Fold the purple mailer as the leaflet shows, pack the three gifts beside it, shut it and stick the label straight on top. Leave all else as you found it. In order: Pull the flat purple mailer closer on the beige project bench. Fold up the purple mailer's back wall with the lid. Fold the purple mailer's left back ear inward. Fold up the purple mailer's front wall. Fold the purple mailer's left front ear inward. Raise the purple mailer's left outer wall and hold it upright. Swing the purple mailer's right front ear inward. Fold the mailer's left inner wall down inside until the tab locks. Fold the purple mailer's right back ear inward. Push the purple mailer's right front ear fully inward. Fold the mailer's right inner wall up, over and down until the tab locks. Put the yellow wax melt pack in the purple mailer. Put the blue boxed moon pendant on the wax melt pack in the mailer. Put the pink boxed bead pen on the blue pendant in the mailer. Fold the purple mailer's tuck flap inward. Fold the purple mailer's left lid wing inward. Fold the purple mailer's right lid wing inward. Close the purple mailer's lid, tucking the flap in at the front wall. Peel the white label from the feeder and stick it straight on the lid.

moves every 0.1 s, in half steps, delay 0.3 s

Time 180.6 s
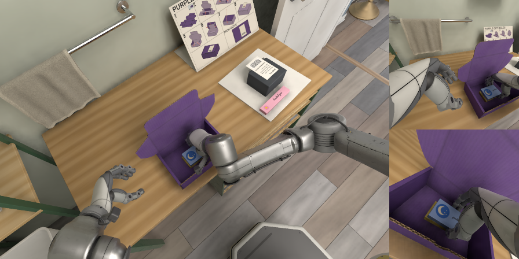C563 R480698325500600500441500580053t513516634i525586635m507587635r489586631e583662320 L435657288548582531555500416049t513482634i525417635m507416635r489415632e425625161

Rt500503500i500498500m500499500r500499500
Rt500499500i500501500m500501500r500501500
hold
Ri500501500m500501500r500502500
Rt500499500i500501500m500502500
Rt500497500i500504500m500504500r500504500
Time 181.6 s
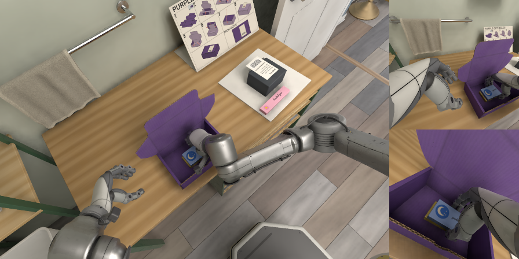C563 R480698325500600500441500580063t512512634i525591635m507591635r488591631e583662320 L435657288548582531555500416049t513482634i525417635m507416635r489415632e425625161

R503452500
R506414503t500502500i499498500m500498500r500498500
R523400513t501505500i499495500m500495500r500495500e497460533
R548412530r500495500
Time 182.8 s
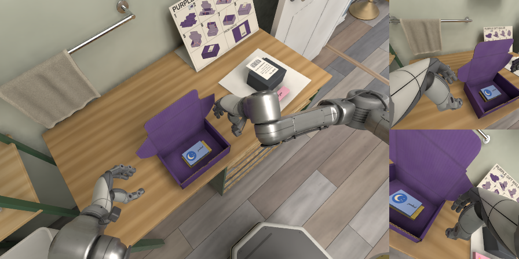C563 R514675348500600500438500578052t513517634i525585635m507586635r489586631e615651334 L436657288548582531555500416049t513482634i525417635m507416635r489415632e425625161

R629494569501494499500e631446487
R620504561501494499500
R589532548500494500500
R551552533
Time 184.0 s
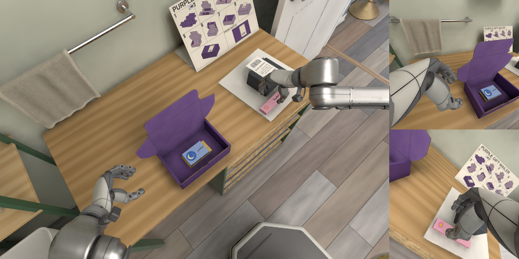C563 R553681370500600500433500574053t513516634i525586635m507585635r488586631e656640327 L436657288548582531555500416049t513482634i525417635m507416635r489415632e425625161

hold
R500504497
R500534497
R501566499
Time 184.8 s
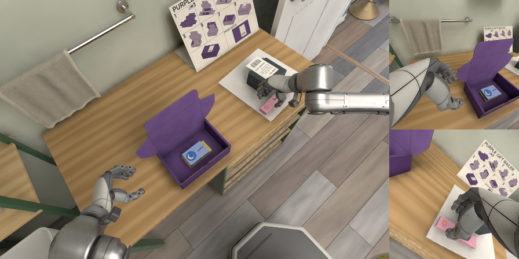C563 R552692370500600500433500574053t513516634i525586635m507585635r489586631e655646325 L436657288548582531555500416049t513482634i525417635m507416635r489415632e425625161

R501522499
hold
hold
Rt500502500i500498500m500498500r500498500
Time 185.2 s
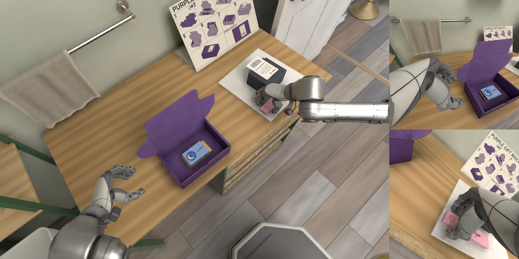C563 R552701370500600500433500574053t513516634i525586635m507585635r488586631e654651322 L436657288548582531555500416049t513482634i525417635m507416635r489415632e425625161

Rt501505500i500495500m500495500r500495500
Rm500495500
Rt501504500i500495500m500495500r500495500
Rt501504500i500495500m500495500r500495500
Rt501504500i500495500m500495500r500495500
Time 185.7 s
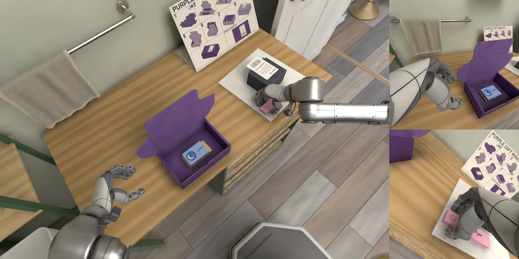C563 R552701370500600500433500574047t513519634i525582635m507582635r489583631e654651322 L436657288548582531555500416049t513482634i525417635m507416635r489415632e425625161

Rt501504500i500495500m500495500r500495500
Rt501504500i500495500m500495500r500495500
Rt500501500i500495500m500498500r500495500
Ri500499500r500495500
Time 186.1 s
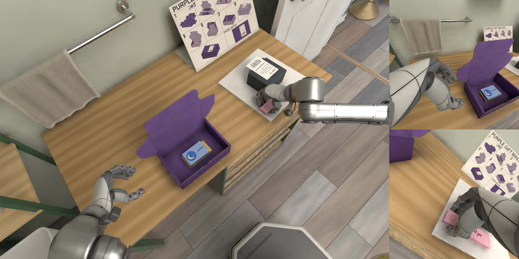C563 R552701370500600500433500574036t514524634i525576635m507576635r489577631e654651322 L436657288548582531555500416049t513482634i525417635m507416635r489415632e425625161

Rt501507499i500498499m500498499r500499500
Rt501514497i500496498m500497498r500499500
R503496497t502517496i499493498m500496498r500498499
R503480497t501515497m500496499
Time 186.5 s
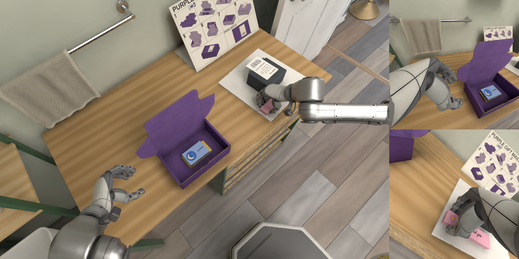C563 R552701370500600500433500574034t514523634i525573636m507574636r489572632e654651322 L436657288548582531555500416049t513482634i525417635m507416635r489415632e425625161

R503462494t501514497m500495499
R504446493t501514497
R507440490t501514497
R507430493t501514497
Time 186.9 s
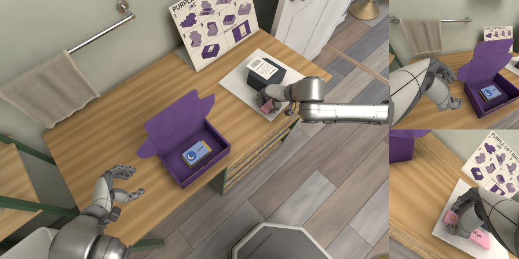C563 R553699370500600500433500574031t515526634i524573635m507574635r488573632e654649322 L436657288548582531555500416049t513482634i525417635m507416635r489415632e425625161

R504430496t501514497
R501452499t501514497
Rt501514497
R501496499t501514497
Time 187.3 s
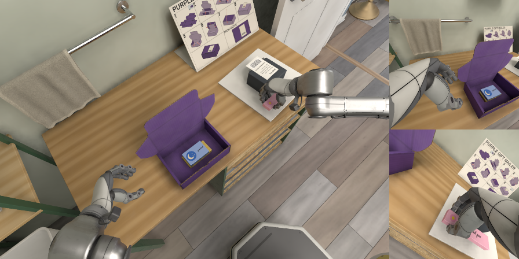C563 R554687369500600500433500574031t514526634i524573635m507573635r488573631e656643325 L436657288548582531555500416049t513482634i525417635m507416635r489415632e425625161

Rt501514497
Rt501514497
Rt501514497
R488484492t501514497
R465456482500502500500t501514497e464490524
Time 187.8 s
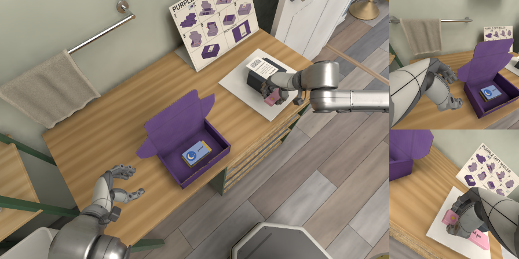C563 R554683369500600500433500574031t514526634i524573635m507573635r488573631e657641326 L436657288548582531555500416049t513482634i525417635m507416635r489415632e425625161

R435448465501506499500t501514497
R403468449501510499500t501514497
R384490438500510500500t500514497
R382498433500508500500t500514497
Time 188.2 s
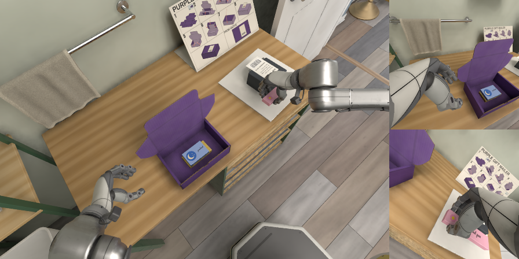C563 R547676365500600500435500576031t514526634i524573635m507573635r488573631e650641330 L436657288548582531555500416049t513482634i525417635m507416635r489415632e425625161

R390500430500506500500t500514497
R398500431t500514497
R402500433t500514497e387518497
R403502434t500514497i500493499e391512493
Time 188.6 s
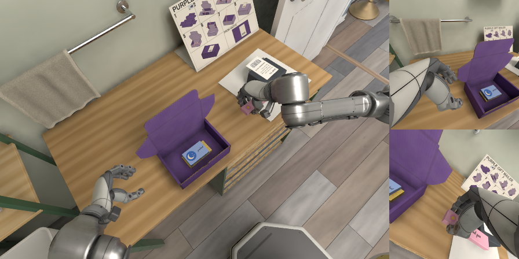C563 R523675353500600500440500580031t514526634i524573635m507573635r488573631e624650333 L435657288548582531555500416049t513482634i525417635m507416635r489415632e425625161

R405502432t500514497e390512484
R405502432t500514497e390510478
R405502432t500514497e391504474
R405502432t500514497e394500468
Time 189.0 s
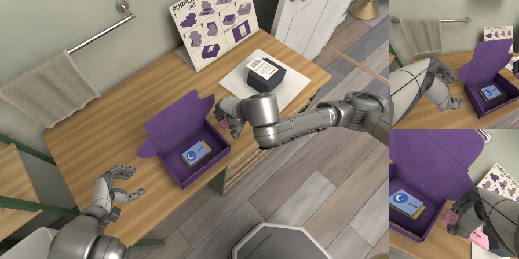C563 R502676339500600500440500580031t514526634i525573635m507573635r488573631e601654331 L435657288548582531555500416049t513482634i525417635m507416635r489415632e425625161

R405500432t500514497e395496464
R405502432t500514497e397494458
R411510438501502501500t500514497e407494456
R419524443t500514497e421496453
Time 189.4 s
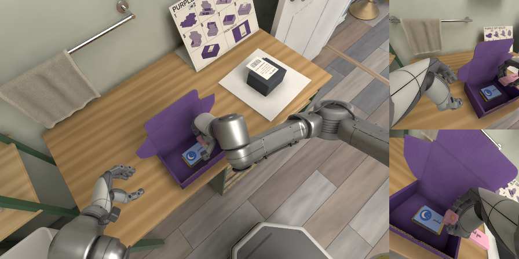C563 R481677325501600500440500580031t514526634i525573635m507573635r488573631e579654325 L435657288548582531555500416049t513482634i525417635m507416635r489415632e425625161

R443544459t500514497e450506460
R473564479t500514497e485520472
R497566497t500514497e506526484
R506554503t500514497e512522490
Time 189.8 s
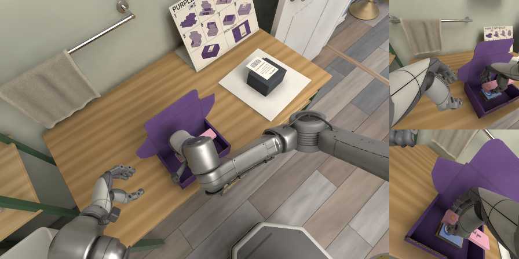C563 R464682314501600500440500580031t514526634i525573635m507573635r489573631e563653316 L435657288548582531555500416049t513482634i525417635m507416635r489415632e425625161

R506532503t500514497
Rt500514497
Rt500514497
Rt500514497
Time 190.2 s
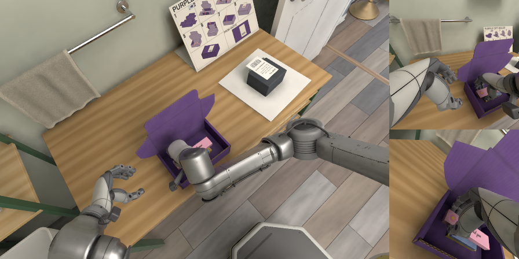C563 R463693313500600500440500580031t514526634i525573635m507573635r489573631e564658314 L436657288548582531555500416049t513482634i525417635m507416635r489415632e425625161

Rt500514497
Rt500514497
Rt500514497
Rt500514497
R506498500t500514497
Rt500514497
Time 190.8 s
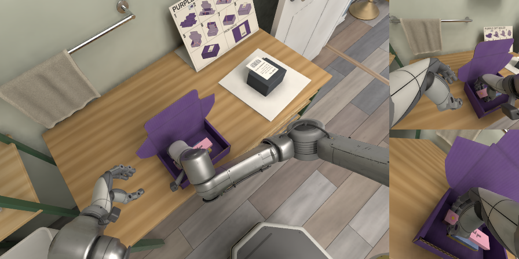C563 R463694314500600500440500580031t514526634i525573635m507573635r489573631e565658314 L435657288548582531555500416049t513482634i525417635m507416635r489415632e425625161

Rt500514497
Rt500514497
Rt500511498i499495499m500497499
Rt500504500i500498500m500499500r500499500
Rt500499500i500501500m500501500r500501500
hold
Ri500501500m500501500r500501500
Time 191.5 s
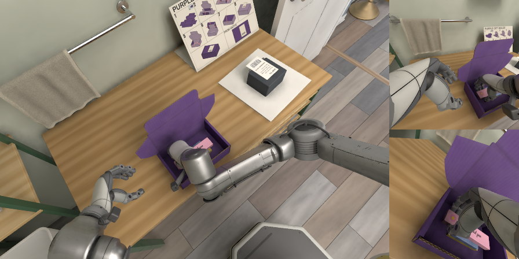C563 R464694314500600500440500580032t514525634i525573635m507573635r488573631e565658314 L435657288548582531555500416049t513482634i525417635m507416635r489415632e425625161

Rt500500499i500501500m500501500r500501500
Rt500497500i500503500m500503500r500503500
Rt499494500i500507500m500507500r500508500
Rt499495500
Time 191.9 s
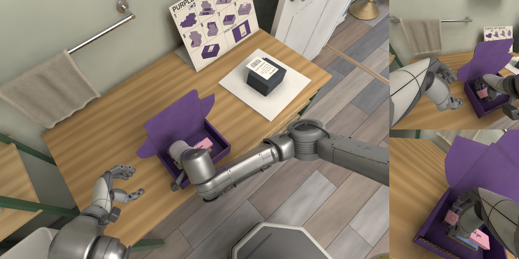C563 R464694314500600500440500580035t514524634i525575636m507575636r488575632e565658314 L435657288548582531555500416049t513482634i525417635m507416635r489415632e425625161

Rt500499500
hold
hold
R503458500499500501500 L502494513520500499500
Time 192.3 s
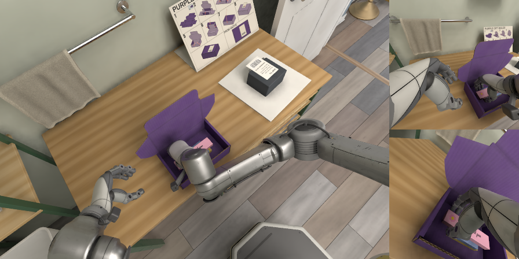C563 R464694314500600500440500580046t513519634i525582636m507582636r488582632e565658314 L435657288548582531555500416049t513482634i525417635m507416635r489415632e425625161

R510422501497500503500t500503500i500497500m500498500r500498500 L501492528541498499500
R538420500491500510500t501506500i500494500m500494500r500495500 L502490534550498499500
R569448501485500519500i500494500r500495500e572520531 L503490535550498499500
R595474505479500527500t501504500i500494500m500494500r500494500e612540526 L503490538551498498500
R606490505476500529500t501503500m500496500r500495500e632552515 L503492538552498499500
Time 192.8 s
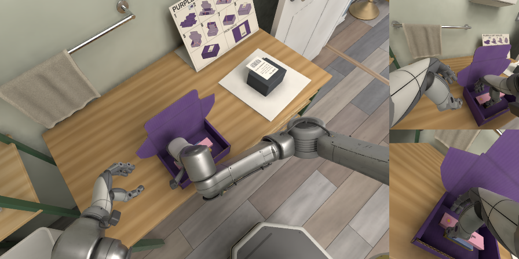C563 R465684314498600499440500580043t514521634i525580636m507581636r488582632e567656317 L435656292548575545555514418049t513482634i525417635m507416635r489415632e429635159

R609498502475500531500i500497499m500498499e643554500 L502494537552498499500
R599504501477500528500t501512497i499492498m500496498 L500494535551498498500
R564524501485500519500t500501500i500499500m500499500 L499494537551498498500
R527548500t500503499i500499500m500499500 L499494540551498498500
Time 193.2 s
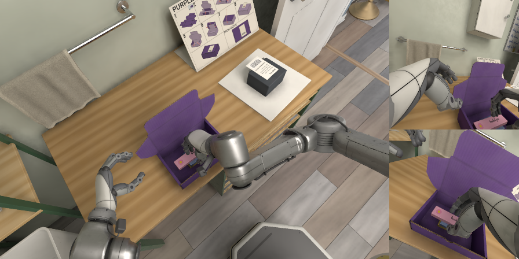C563 R483679313479597485440500580030t515527634i525573636m507574636r488574632e593666320 L435653301548554569556541428049t513482634i525417635m507416635r489415632e437653162

R506560500t499495502i500504501m500501501 L499496543551498498500
R501554499t500498501i500500501m500499500r500498500 L504496544551498498500
R501530501t500502501i500496500m500496500r500494500 L519494547542498498500
R500510503t501505500 L535492551534498498500
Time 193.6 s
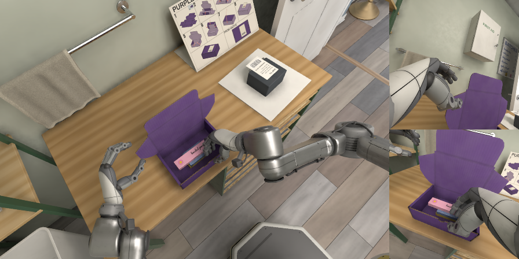C563 R493685313468592477440500580023t515531633i525570635m507572635r488573632e607673315 L434650309549526583557563447049t513482634i525417635m507416635r489415632e443662171

R499498504t501505500i500494500m500496500r500494500 L546496547520498499500
R499498504t501504500i500496500m500496500r500494500 L550498540
Rt501504500i500495500m500496500r500494500 L550498534
Rt500499500i500494500m500496500r500494500 L545496530
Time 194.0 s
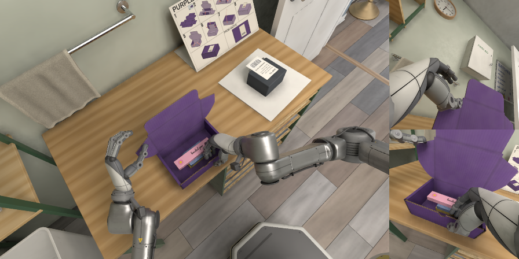C563 R493691314469592477440500580019t516533634i525567635m507569635r488568632e608674314 L439649319548501588559574467049t513482634i525417635m507416635r489415632e448669184

Rm500496500r500494500 L529498518
Ri500495500m500496500r500494500
Ri500495500m500495500 L501498499
Rm500495500 L500498497502500504500
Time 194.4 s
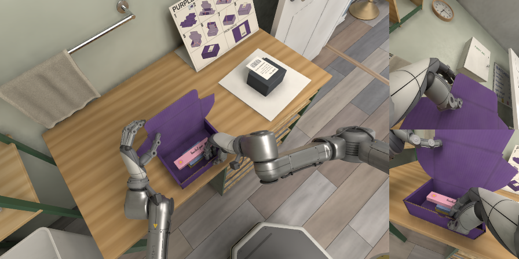C563 R492691314469592477440500580011t516534634i525561636m507564635r489561632e607674314 L448649326548500588559574468049t513482634i525417635m507416635r489415632e454674190

R501504499m500495500 L500498497511500521500
R501508499t500505499i500497499m499500500 L498500496522500539500
R501512499t502517495i498491496m499497498 L500500492526502548500
R501510499t501503500i500500499m500498500 L501500487527502551500
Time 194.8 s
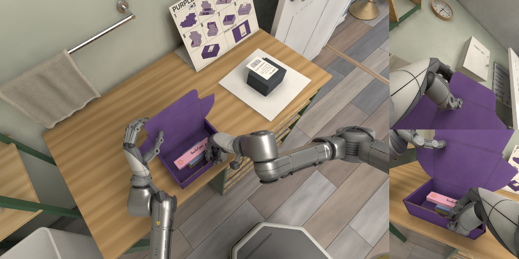C563 R492691314468592477440500580007t516533634i525556636m507558635r489556632e607674314 L448649327547500588557576469049t513482634i525417635m507416635r489415632e453672191

R503508500t500509498i499495498m500497499r500497500 L503500484527500551500
Rt502521492i497486494m500495497r500496500 L503502484528500552500
Rt504533484i495479489m499491494r500493497 L503506484527500554500
Rt503532484r500492496 L502506486528500555500t500499501
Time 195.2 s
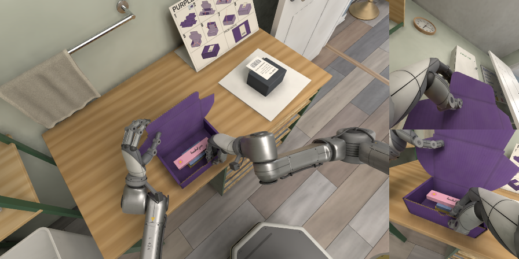C563 R492693314468592477440500580001t517538634i525554635m506555635r489556632e608675313 L448649325548500588528595485051t513483634i524416635m507416635r489415632e446664195

Rt504533484i493479490m500491496 L503510484529500554500i502502500
Rt503532484r501493497 L505514486529500554500t500501501
Rt503532484i495479489 L504522487527500551500t499503500
Rt503532484 L502530489523500546500t499505500
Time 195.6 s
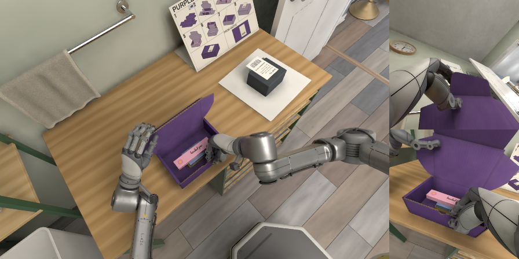C563 R492693314468592477440500580000t517540633i524553635m506554633r488554632e608675313 L449650322548500588493600504048t514480634i524415635m507416635r489415632e443660200

Rt503532484 L501534493517500535500t499508500i502503500
Rt503532484 L501532496t498510501i501505500
Rt503532484 L499504499495500493500t498510501i501507500
Rt503532484 L494478497485500472500t498511501
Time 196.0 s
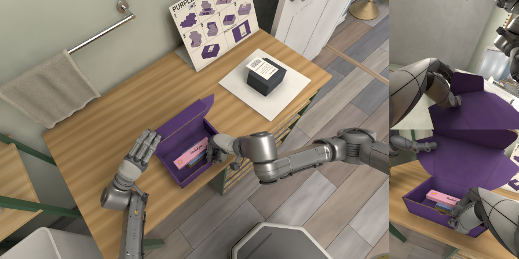C563 R492693314468592477440499580000t517540633i524553635m508553634r489553632e608675313 L449655319548500588462590521045t514476634i525413635m507416635r489415632e443657205

Rt503532484 L480468487481500464500t498510500i500507500
Rt503532484 L465474476481498464500t500499500i499503500m500502500r500502500e487498458
Rt503532484 L453484468479496470500t501495500i499500500m500505500r500505500
Rt503532484 L449490467476494473500
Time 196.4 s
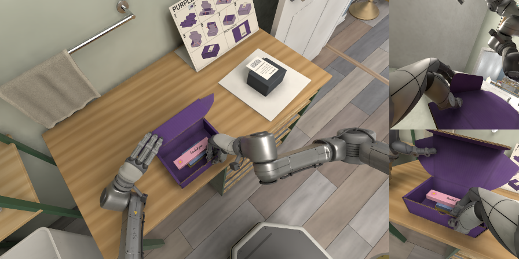C563 R492693314468592477440499580000t517540633i524553635m508553634r489553632e608675313 L448655318548500588469594517052t513485635i526416636m507416635r489415632e442658201

Rt503532484 L455496472468490473500t501494500
Rt503533484 L466500480459488471500t501492499i499507499m500502500
Rt503533484 L475502486453486471500t502479495i499515497m500505498
Rt503532484 L480502490452484473500t503470491i499521495m499509497
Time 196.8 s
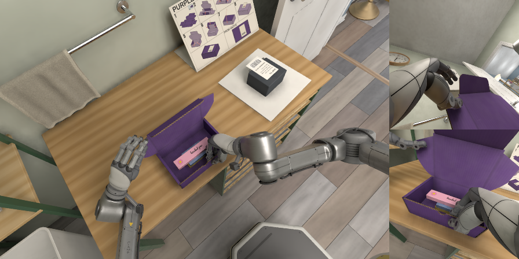C563 R492693314468592477440499580000t517540633i524552635m508553634r489553632e608675313 L438652313546505589490600500046t513481635i525417636m507421635r489420632e438656189

Rt503532484 L483502492450484471500t499505501i501497501m500498501
Rt503532484 L483502495450484471500m500495502
Rt503532484 L483504495452486473500
Rt503532485i495480490 L483504495452486473500
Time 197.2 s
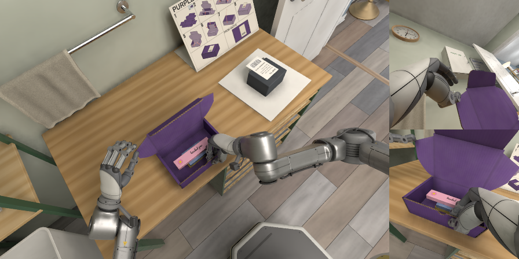C563 R492693314468592477440499580000t517540633i524552635m508553634r489553632e608675313 L432654310540526588512594467010t518457629i524434632m506428633r489420632e435652175

Rt503532485 L483504495450484471500
Rt503532485m498491495 L483506498450484471500
Rt503532485 L484510499451486474500
Rt503532485r500493496 L489516503451486474500
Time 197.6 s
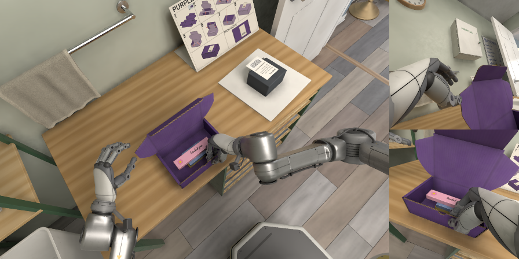C563 R492693314468592477440499580000t517540633i525553635m508553634r489553632e608675313 L428656309540547579534572440039t514477634i525421636m507421635r489420632e432646169

Rt503532485 L500528508456486477500
Rt503532485 L513542515464488481500
Rt503532484 L529554521477494490500
Rt503532485 L538554524490498496500
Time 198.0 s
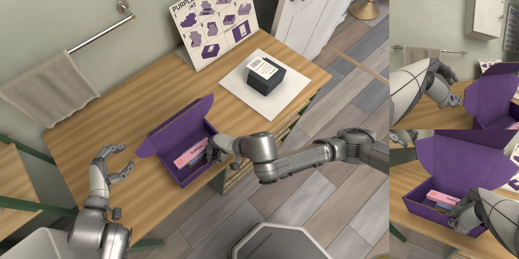C563 R492693314468592477440499580000t517540633i525552635m508553634r489553632e608675313 L425660309543564563552540424040t514477634i525421636m507421635r489420632e427636171

Rt503532485 L529536516
Rt503532485
Rt503533485
Rt503532485
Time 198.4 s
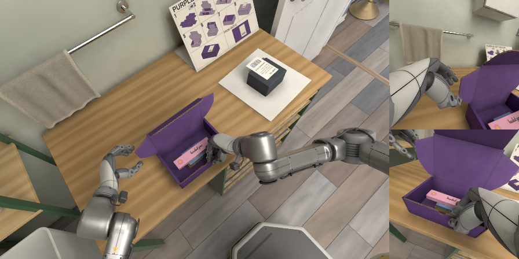C563 R492693314468592477440499580000t517540633i525552635m508553634r488553631e608675313 L430672312546569556558524422040t514477634i525421636m507421635r489420632e430643176

Rt503532485
Rt503533484
Rt503533484 L504498501
Rt503533485 L506496503
Rt503532485
Rt503533485
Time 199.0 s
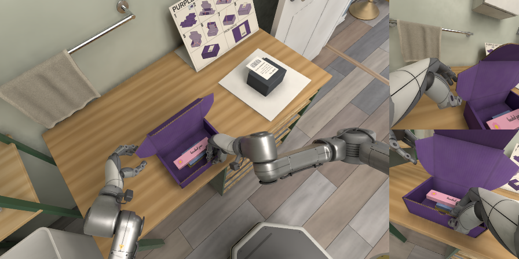C563 R492693314468592477440499580000t517540633i525552635m508553634r488553631e608675313 L431672313546569556558525422040t514477634i525421636m507421635r489420632e430643176

Rt503532485
Rt503533485
Rt503533485 L512498492
Rt503533485 L525498482
Rt503533484 L534500471
Rt503533484m498491495 L535500467
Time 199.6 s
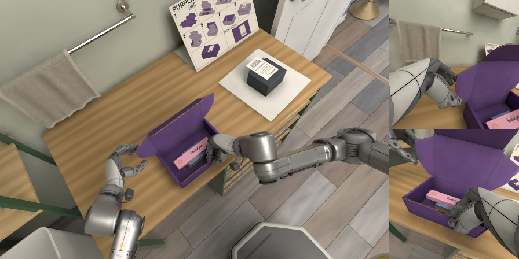C563 R492693314468592477440499580000t517539633i525552635m508553634r488553631e608675313 L432672313546569556558525422040t514477634i525421636m507421635r489420632e430644176

Rt503532485 L538502470
Rt503532485 L541502475
Rt503533484 L547504484501500501500
Rt503533484 L551504492500498503500i499503499
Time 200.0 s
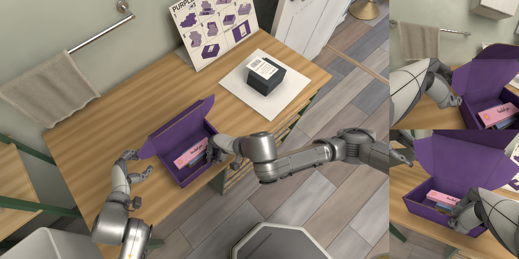C563 R492693314468592477440499580000t517539633i525552635m508553634r488553631e608675313 L438672307546569556558525422040t514477634i525420636m507421635r489420632e433648170

Rt503533484 L555504502499492507500
Rt503533484 L557504511501486514500i500505499
R501502499t503533484 L555504520502480518500
Rt503533484r501494497 L550502529501478520500i501505500
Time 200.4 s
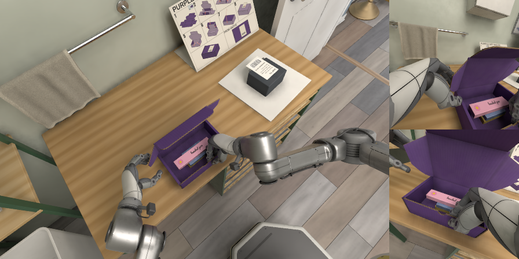C563 R492693314468592477440500580000t517539633i525552635m508553634r488553631e608675313 L447673304542570558560526424041t514477634i524419635m507421635r489420632e439657168

Rt503533484m498491495 L544500535501478520500i501505500e561564561
Rt503533484e497494506 L537502539501478520500i501503500
Rt503533484r500495498 L532502542501478520500i501501500
Rt503533484m497490494r500496498 L523502546499478518500i501499500
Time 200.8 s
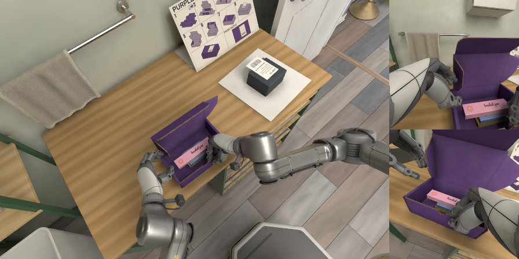C563 R492693314468592477440500580000t517539633i525552635m508553634r489552631e608675313 L455674309523574563567535434039t514477634i524423635m507421635r489420632e453673177

Rt503533484 L514502547499482516500i501498500
Rt503533484m498491495r500495498 L501500547499490510500i501497501
Rt503533484m501495497 L491498543500496506500
Rt503533484m502496498 L485498535i500497501
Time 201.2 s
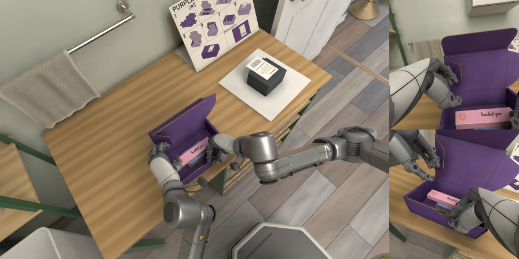C563 R492693314468592477440500580000t517539633i525552635m504553634r489552631e608674314 L459674318504575565571544445038t514477634i525425635m507421635r489420632e464681190

Rt503533484 L485498522i500497500
Rt503532484m501494496 Li500496500
Rt503532484m500493496 L499498501
Rt503532485m500492496 Li500497500m500498500
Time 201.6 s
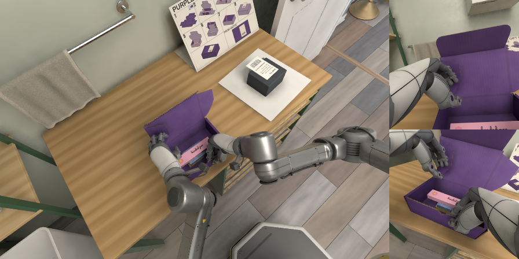C563 R492693314468592477440500580000t517540633i525553635m505553634r489552631e608674314 L456674325501576566571546446038t514477634i525423636m506423635r489420632e465680197

Rt503532485
Rt503532485 Li499497500m500498500
Rt503532484m499492495
Rt503532484
Rt503532484 Li500499501
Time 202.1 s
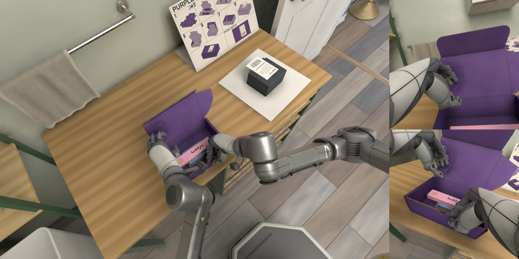C563 R492693314468592477440500580000t517540633i525553635m507553634r489552631e608674314 L456674326501575566571546446039t514477634i525421635m506422635r489420632e465680197

Rt503532485 Lm500498501
Rt503532485m499492496
Rt503532485
Rt503532484 L505498488e492498490
